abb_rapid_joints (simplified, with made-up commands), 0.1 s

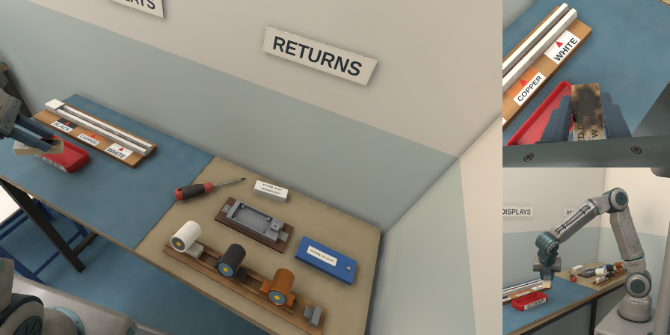R joints -10 18 46 113 -48 78 -46, 415 214 943, 33 -50 -80, -83 -55 -1, 32. Torso joints 392. Camera 65 -336 1433, 67 10 -73, 27 -96 12
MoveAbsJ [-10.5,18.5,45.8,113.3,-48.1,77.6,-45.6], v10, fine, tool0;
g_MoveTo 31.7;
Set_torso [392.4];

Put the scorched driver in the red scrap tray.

MoveAbsJ [-15.6,28.5,40.5,102.4,-45.2,88.0,-32.9], v500, fine, tool0;
g_MoveTo 21.7;
